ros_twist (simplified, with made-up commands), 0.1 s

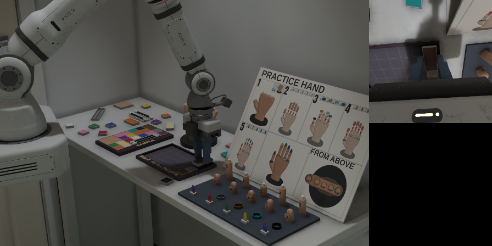R 539 -66 36, 0 0 -100, 30 -95 0, 27. Base. Camera -34 -1532 737, 31 88 -35, 94 -35 -4

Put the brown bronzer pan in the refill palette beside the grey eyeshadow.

twist: {linear: {x: -0.001, y: 0.000, z: -0.036}, angular: {x: 0.00, y: 0.00, z: 0.00}}
gripper: {position: 0.025}
cmd_vel: {linear: {x: 0.000, y: 0.000}, angular: {z: 0.00}}
